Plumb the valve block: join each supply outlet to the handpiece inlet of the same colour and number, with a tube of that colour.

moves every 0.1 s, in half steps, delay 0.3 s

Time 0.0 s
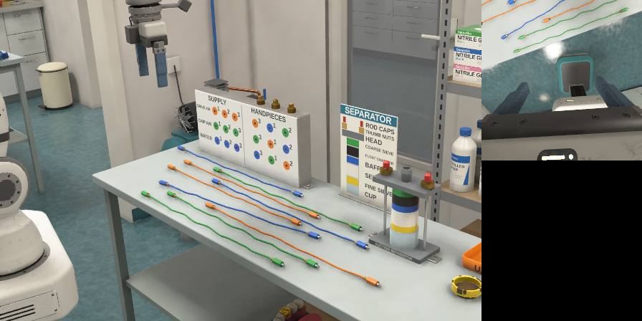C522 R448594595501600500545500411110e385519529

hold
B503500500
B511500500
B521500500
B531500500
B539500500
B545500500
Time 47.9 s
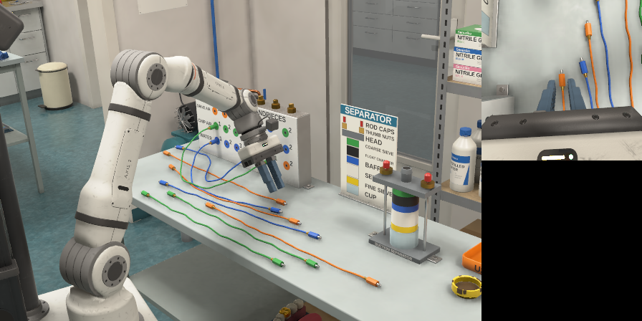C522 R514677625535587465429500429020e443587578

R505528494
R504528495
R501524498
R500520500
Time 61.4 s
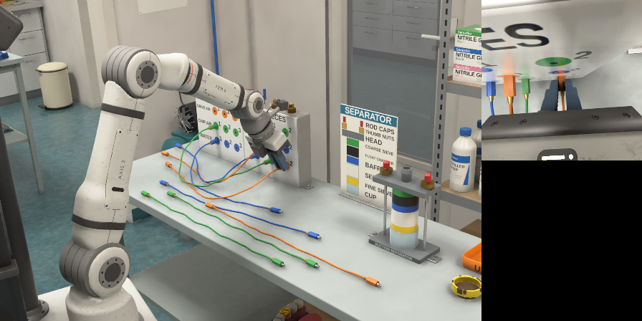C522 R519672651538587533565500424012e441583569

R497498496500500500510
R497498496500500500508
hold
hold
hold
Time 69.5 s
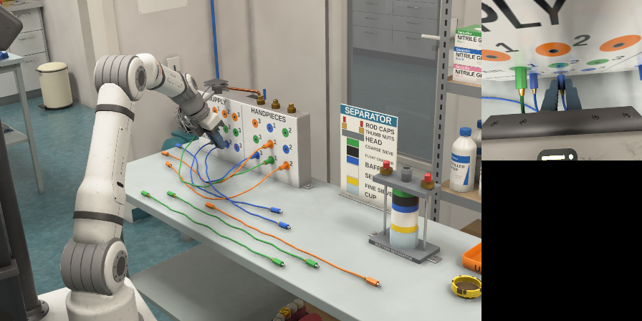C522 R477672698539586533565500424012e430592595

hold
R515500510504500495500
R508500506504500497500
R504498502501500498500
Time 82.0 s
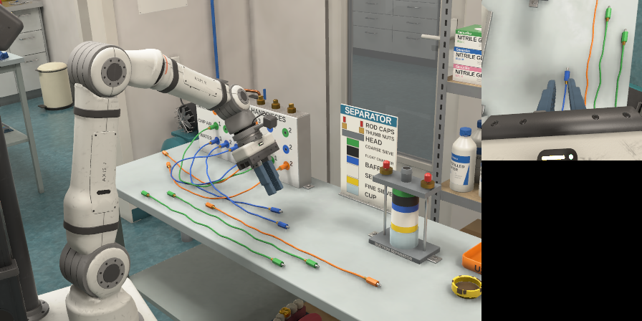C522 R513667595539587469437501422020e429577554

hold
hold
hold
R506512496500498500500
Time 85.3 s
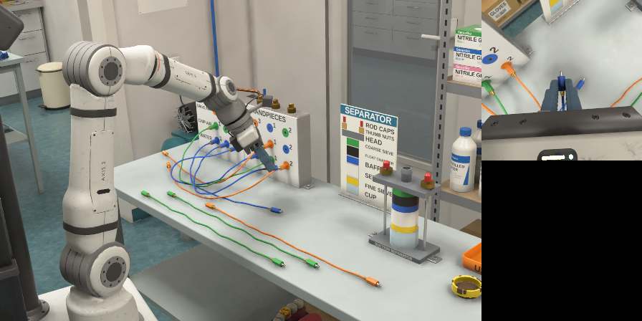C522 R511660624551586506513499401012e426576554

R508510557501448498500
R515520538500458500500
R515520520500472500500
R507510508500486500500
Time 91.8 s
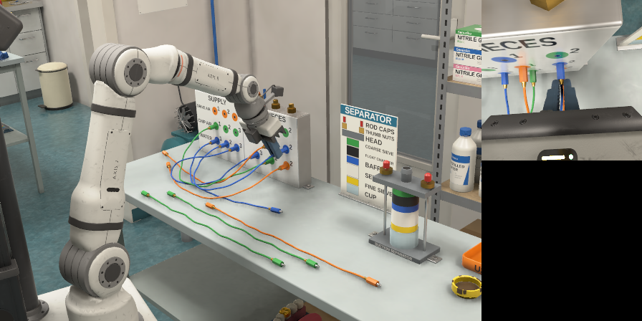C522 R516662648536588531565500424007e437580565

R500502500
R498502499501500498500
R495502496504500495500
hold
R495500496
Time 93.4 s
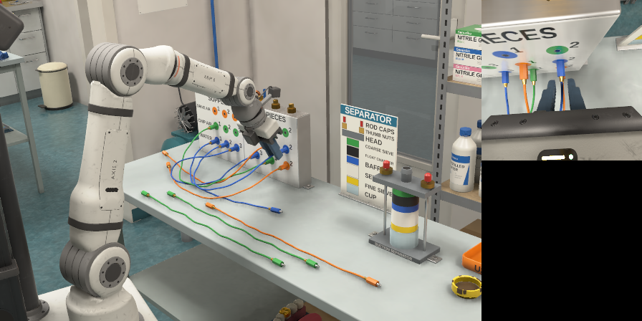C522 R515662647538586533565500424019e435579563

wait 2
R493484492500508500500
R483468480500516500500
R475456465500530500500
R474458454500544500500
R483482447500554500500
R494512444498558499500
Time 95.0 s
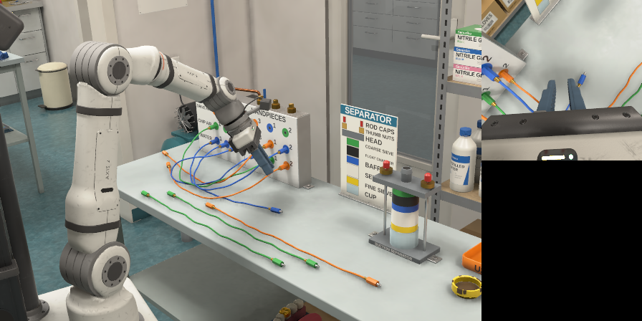C522 R510664622550586492484500401019e429577558

R498548481500540500500
R499536493500526500500
R498518499500514500500
hold
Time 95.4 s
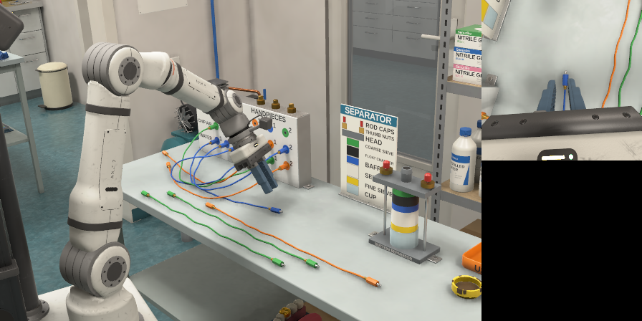C522 R510673613544586475448501414019e433579563

hold
R500500500
R502502501
R504512495
R509522491499498502500
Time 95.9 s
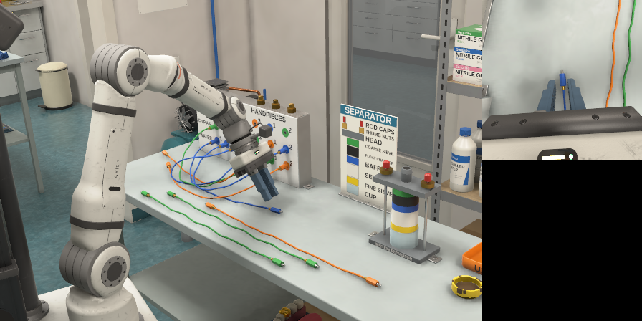C522 R510677613541586471441501419019e436581567

R508530493
R504528495
R501526498
R501520498
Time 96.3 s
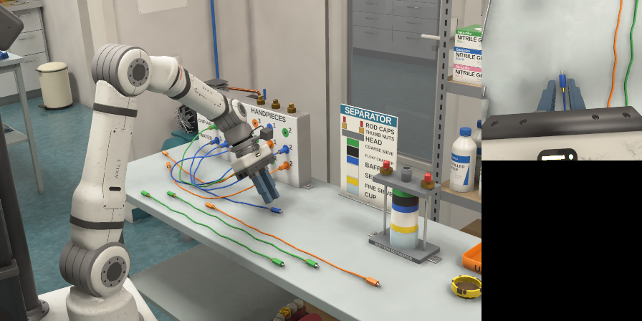C522 R511679612541586471441501419019e437581568

R500512500
hold
hold
R500502500500500500481
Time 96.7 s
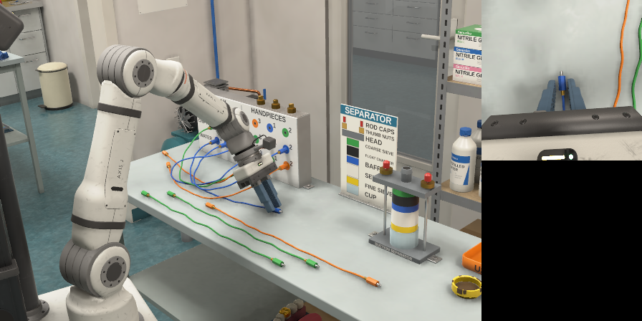C522 R512684612541586471442500419019e439582570

hold
hold
hold
hold
hold
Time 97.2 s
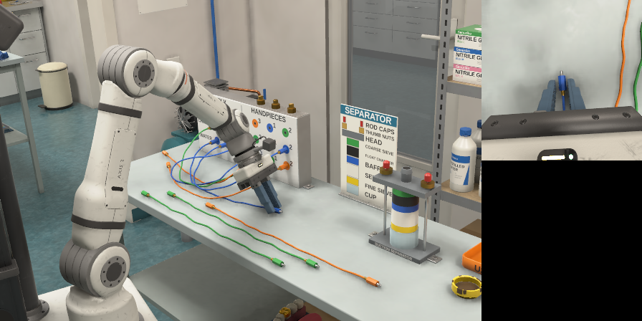C522 R512685612541586471442500419014e439582570

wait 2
R500480500500494500500
R499458502500486500500
R497428512500472500500
R494416526500458500500
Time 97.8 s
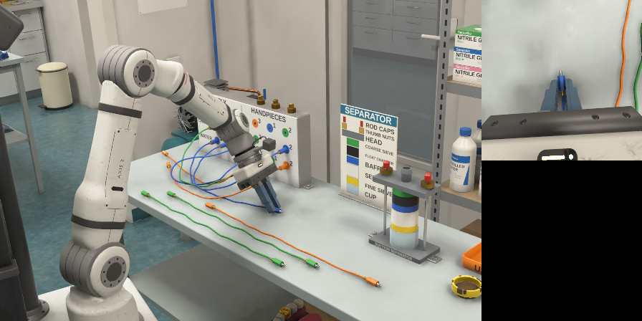C522 R512685612541586471442500419012e439582570

R487418549500448500500
R478430567500444500500
R473440578500442500500
R472442580501440498500
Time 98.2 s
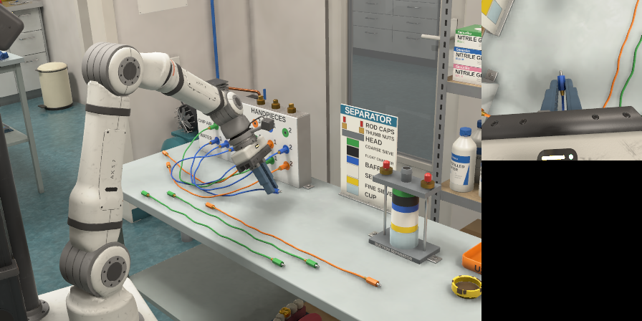C522 R511671615547586481462500408012e433579563

R472444580503440499500
R473444583500440500500
R473444583500440500500
R474448581500440500500
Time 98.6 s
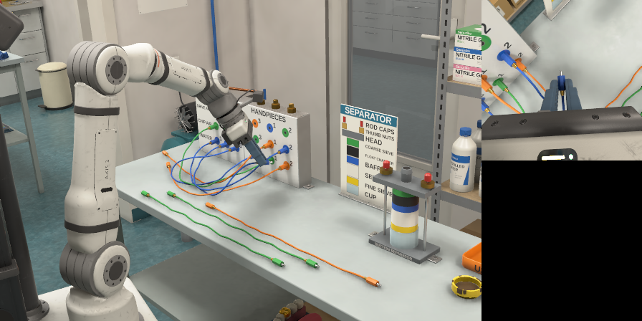C522 R505658631551586501502500400012e427577558

R484466570503442499500
R498490559503446499500
R510510543502458501500
R512518526500472500500
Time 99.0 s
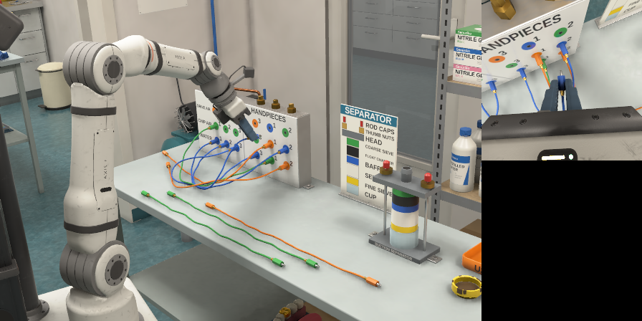C522 R500647647546586521542500409012e426577558

R508514511500486500500
hold
hold
hold
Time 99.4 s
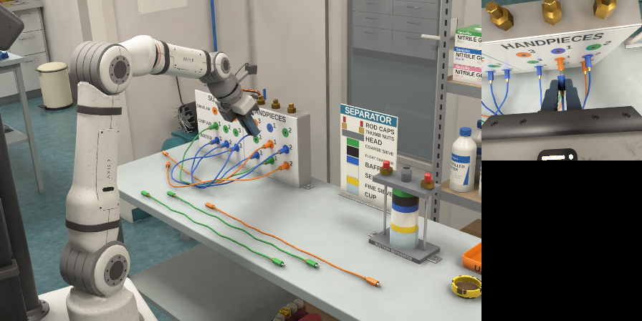C522 R502649655539586533565500424012e428578560

hold
R514498511
R527498522
R532500527
R526500524
R522498519502500496500
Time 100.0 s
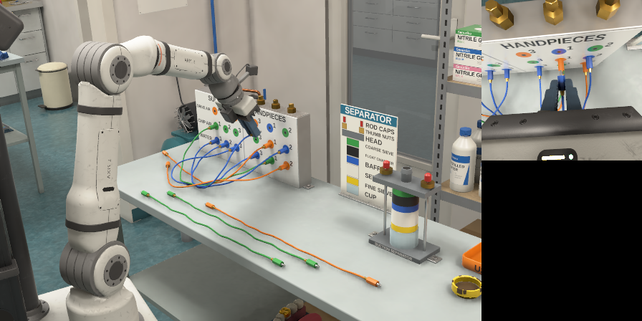C522 R502649656539586534565500424012e429578561

R523500520
R524500519504500497500
R530502521504500495500
R528502520
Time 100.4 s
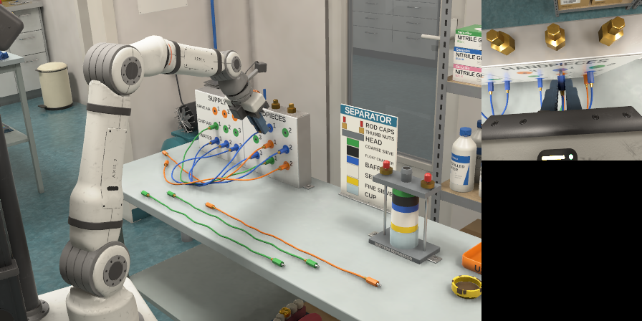C522 R508649661539586534565500424012e433580567

hold
hold
hold
R517502511504500495500
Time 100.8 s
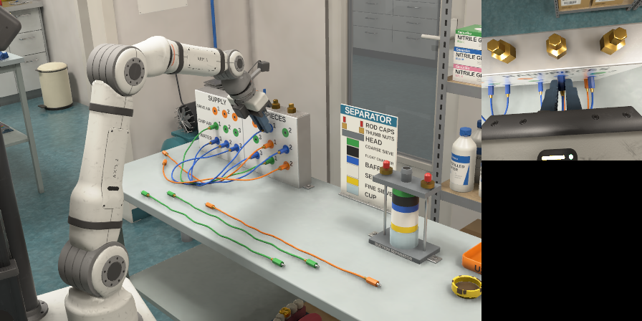C522 R510649662539586534565500424012e435581569

R508500506
R504500502502500496500
R499500497501500498500
R497500496
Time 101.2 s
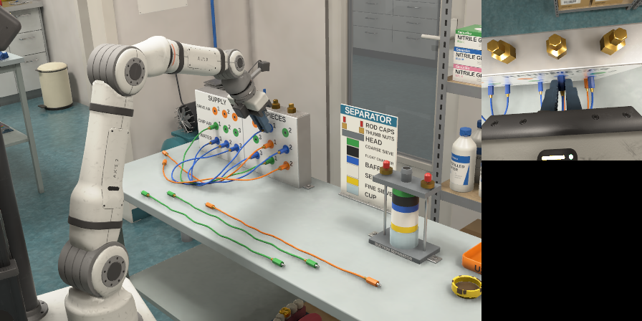C522 R510649662539586533565500424012e435581569

hold
hold
R497500496499500502510
R497500496499500502508
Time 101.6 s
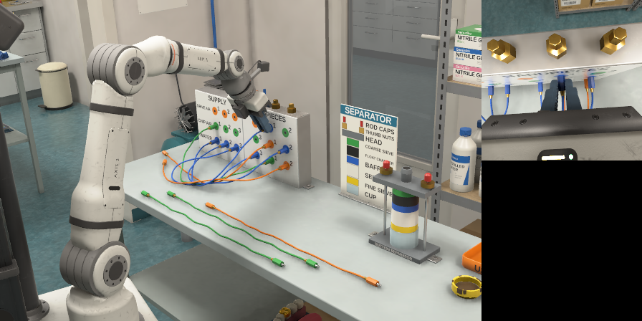C522 R510649662539585534565500424012e434581568

hold
hold
R500500500
hold
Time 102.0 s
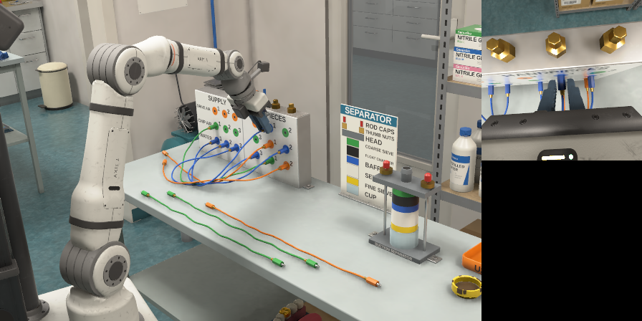C522 R509649662539586534565501424022e434581568

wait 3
R491482491500508500500
R484464479500518500500
R479454452500532500500
R484462423498544499500
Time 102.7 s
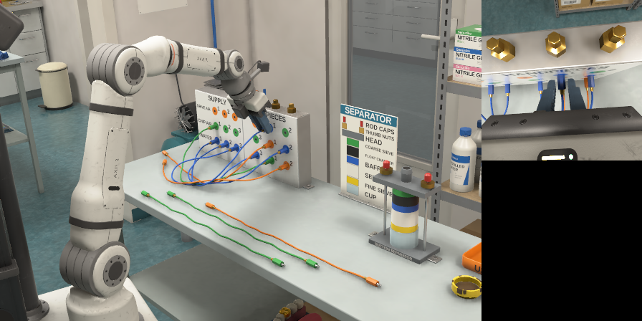C522 R509649662539586534565500424020e434581568

R500488400498546499500
R515512387500540500500
R527530382499538502500
R527534382499538502500
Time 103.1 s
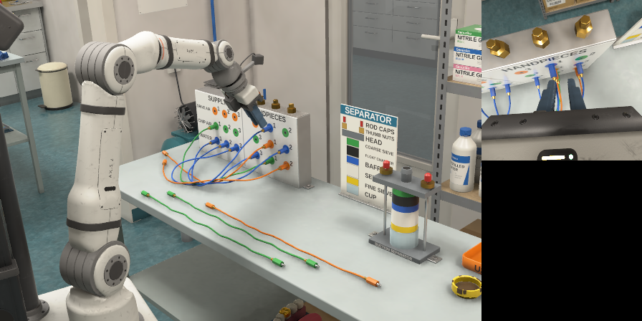C522 R506642653545586525549500413020e429578562

R526534383498538499500
R526534383500538500500
R526532383500536500500
R526532383499536502500
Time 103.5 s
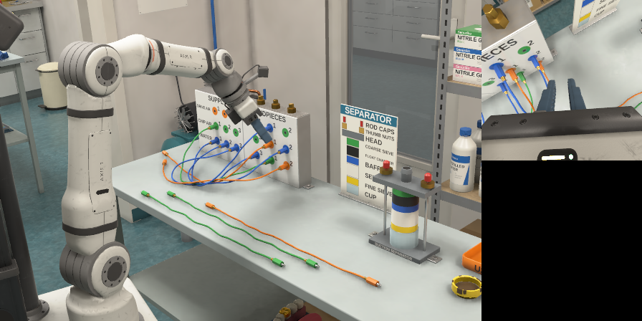C522 R510646629550586512523501403020e424576552

R526532383497538501500
R526532383498538499500
R526532383500538500500
R526532383500536500500
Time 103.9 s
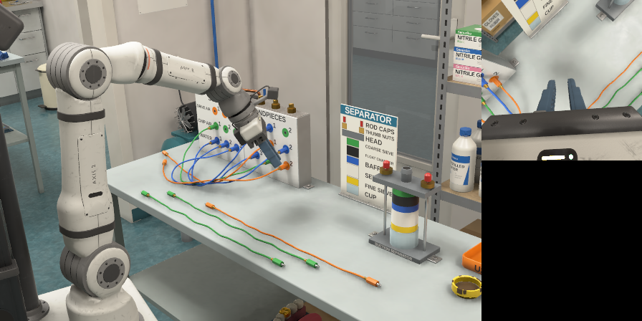C522 R515653606551586499497501400020e421575546

R526534383499536502500
R526534383497538501500
R524532383498538499500
R524534387500538500500
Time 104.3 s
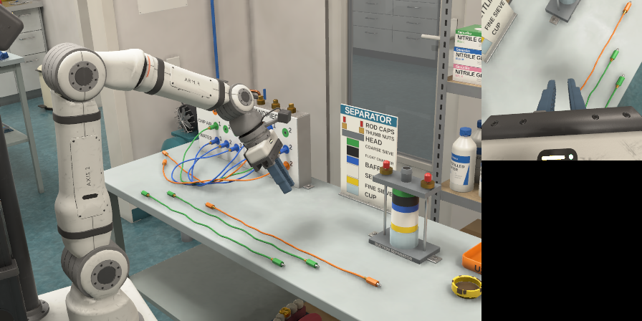C522 R520660582549586486471501404020e419575543

R519544402500542500500
R516552426499546502500
R509548460497540501500
R503536484498530499500
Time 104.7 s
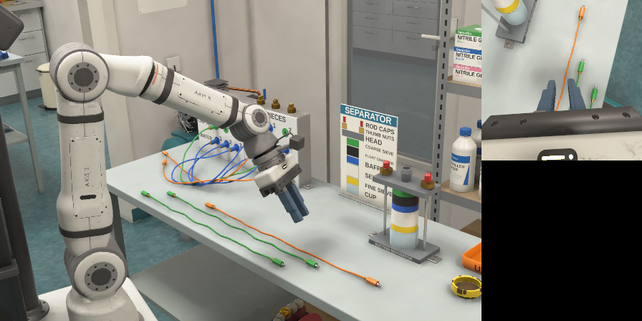C522 R525666558543586474447501415020e422575543

R499520497
R500508500500504500500
hold
hold
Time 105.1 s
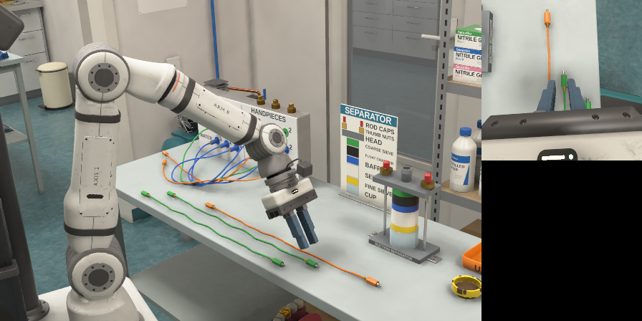C522 R527676548534587463426501433020e432576546

R502512496500502500500
R504524491
R504530491500502500500
R503528495
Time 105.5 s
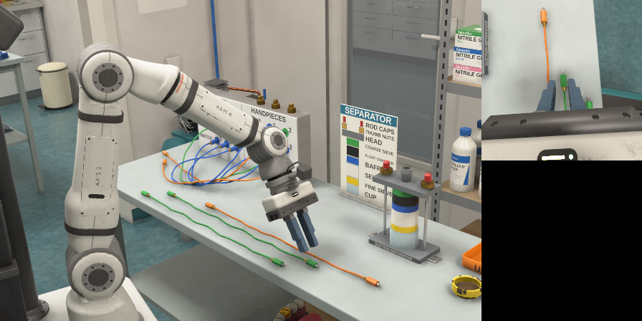C522 R527677548533587463425501434020e433577546

R499524497
R500522500
hold
R500506500
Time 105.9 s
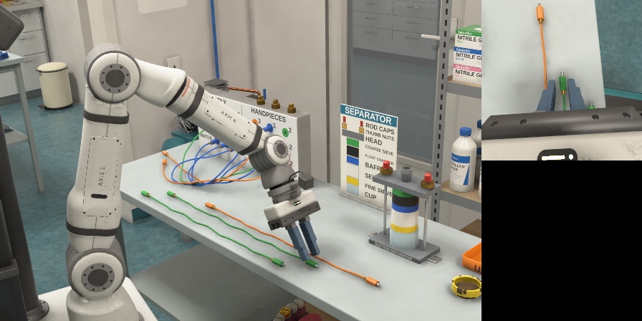C522 R528682547533587462424501435020e436577547

R500500500
R500500500500500500481
hold
hold
hold
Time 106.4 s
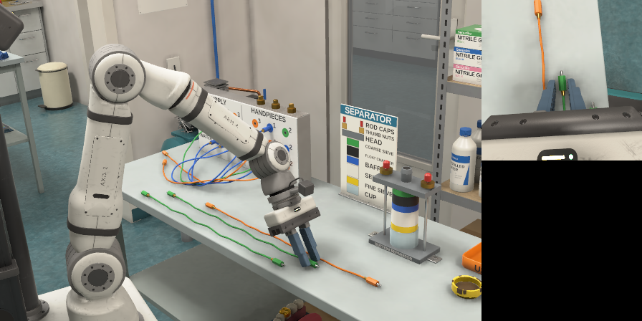C522 R528685547533587462424501435019e438578548

hold
hold
hold
hold
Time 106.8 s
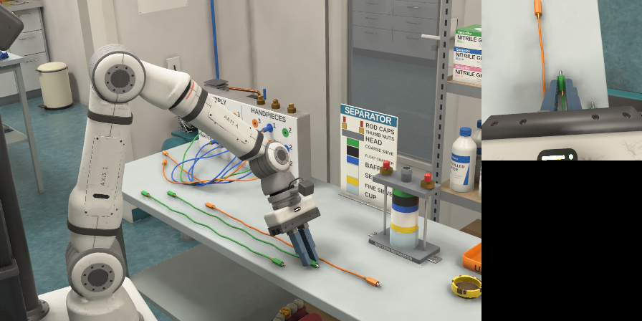C522 R528685547533587462424501435012e438578548

R500480500500492500500
R501456503500482500500
R497428519500468500500
R493418541500458500500
R486430575500454500500
R480450599500456500500
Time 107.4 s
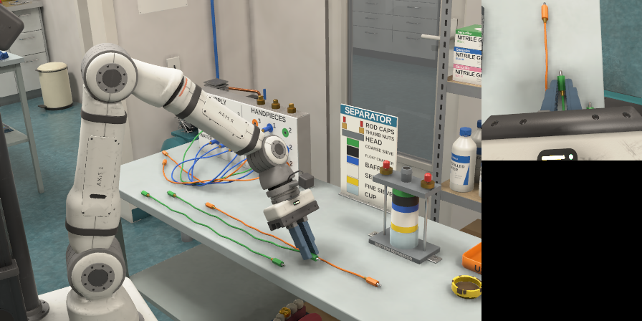C522 R528679547536587465430500429012e435577546

R478464614500458500500
R476466617500458500500
R476466617502456501500
R476466617502456501500
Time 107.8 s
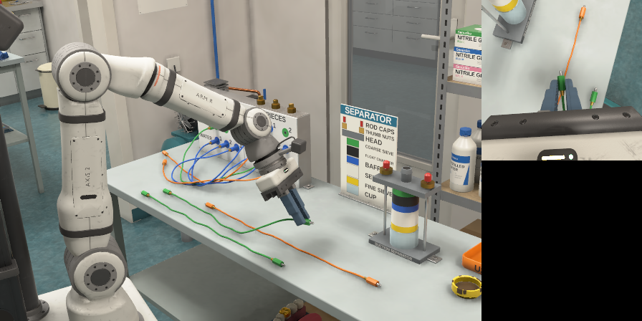C522 R525666563545586477455500411012e423575544

R476466617502456501500
R475468619500456500500
R476468617500456500500
R475468619502458501500
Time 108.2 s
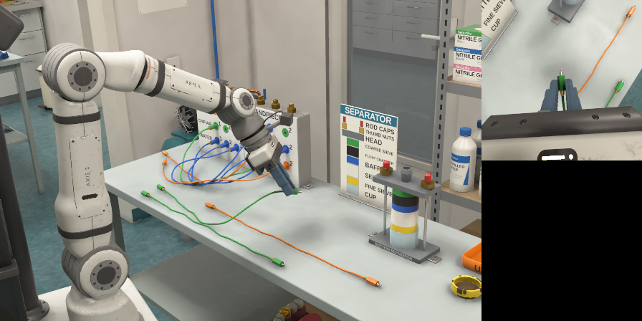C522 R520659587550586492483500401012e419575543

R473466618502458501500
R475466619502456501500
R476468617500456500500
R478470614500456500500
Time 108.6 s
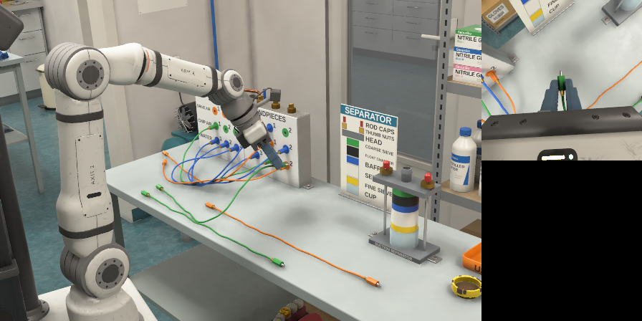C522 R515652610550586507513500401012e420575545

R488486603502454501500
R499504584502452501500
R511518554503460499500
R515520529503472499500
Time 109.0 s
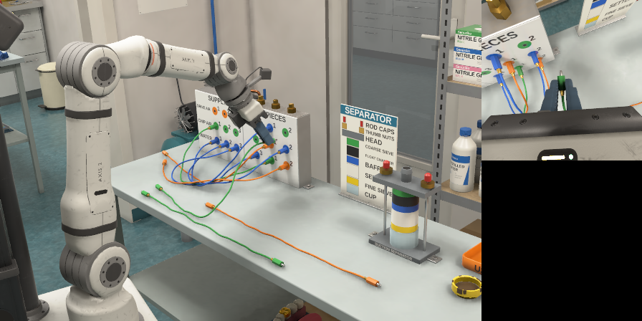C522 R510646634546586521543499410012e424576551

R509512509502484501500
R504506502500494500500
hold
hold
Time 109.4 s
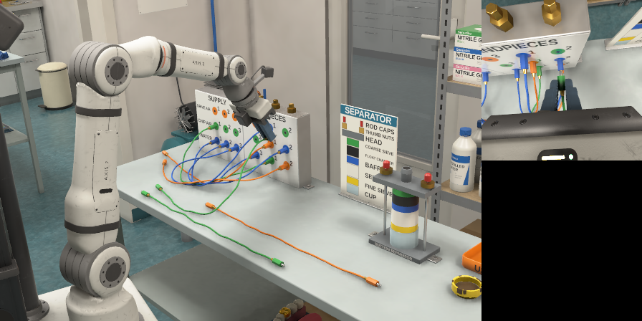C522 R512649644539586533564500423012e429577557

R514498511
R526498524
R529500527
R525500521
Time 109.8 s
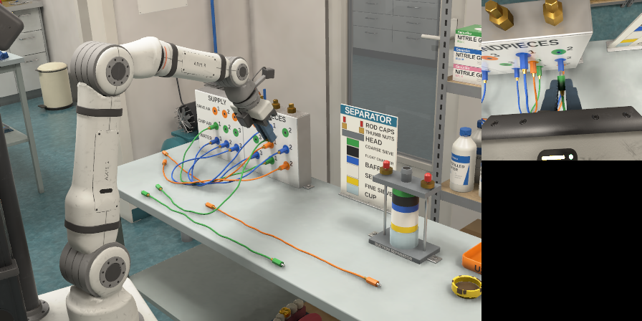C522 R512649644539586533565500424012e430577557

R523498518
R523500520501500498500
R524502519502500496500
R529502523505500494500
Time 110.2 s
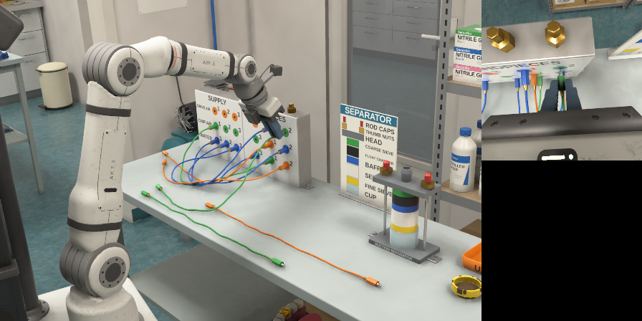C522 R517649649539586533565500424012e434579562

R529502523
hold
hold
hold
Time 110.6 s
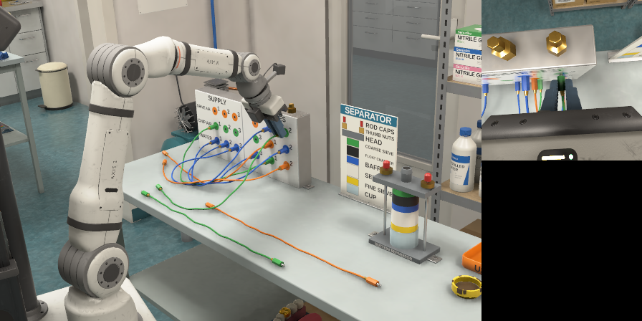C522 R519649650538587533565500424012e436580564

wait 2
R515502510504502497500
R508502506
R504502502501500498500
R499502497500500500500
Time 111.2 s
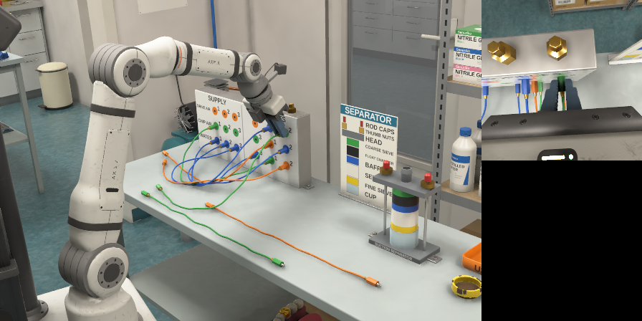C522 R519649651538586533565500424012e437580565

hold
hold
R499502497500500500510
R499502497499500502508
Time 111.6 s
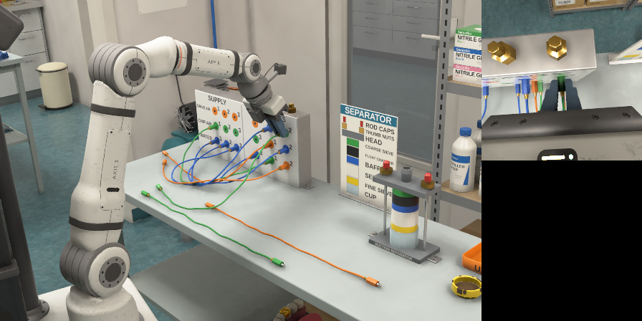C522 R519649651539586533565500424012e436580564

hold
hold
R498498499
hold
hold
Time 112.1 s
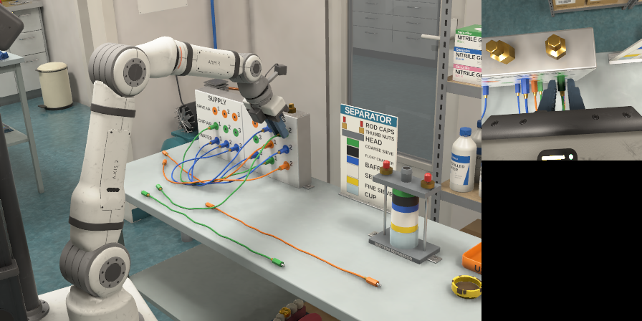C522 R519649650538586533565500424020e436580564

hold
R492482494500494500500
R478466487500486500500
R452452479501472498500
R427458480500462500500
R407486490500458500500
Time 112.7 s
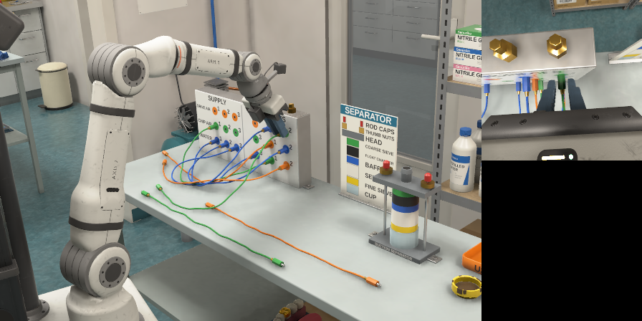C522 R518647650537586534567500426020e436580563

R395518505500458500500
R391538514500460500500
R389542513499460502500
R390542511499460502500
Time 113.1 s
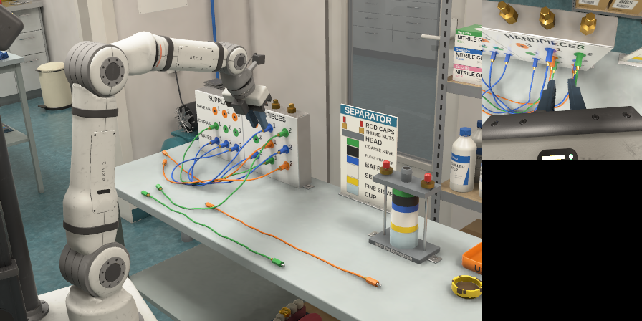C522 R503642647528586543584500446020e428577554

R390542511500460500500
R390542511500460500500
R390542511499460502500
R392544512499460502500
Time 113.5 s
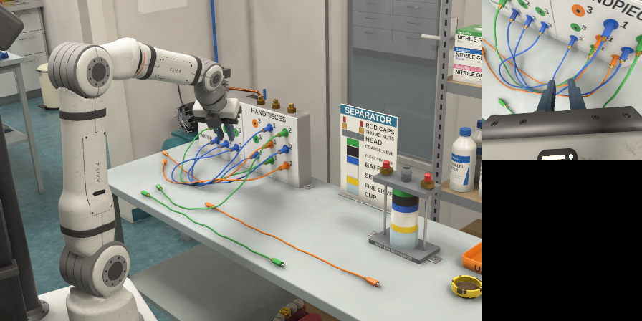C522 R481650650515586548596500471020e421575549

R392544512499460502500
R392544512499460502500
R395546511499460502500
R413556509502458501500
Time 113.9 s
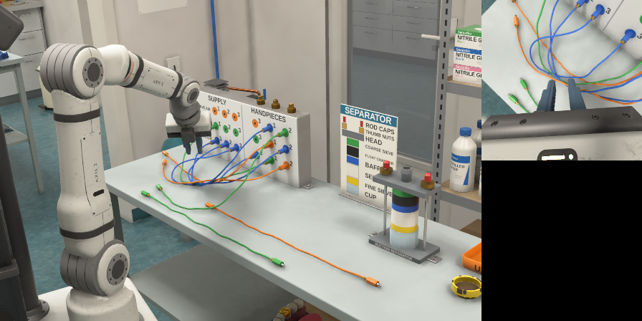C522 R458659652501586550600499499020e418575546

R436560504502458501500
R465554503499466502500
R486540502499476502500
R498520499500488500500
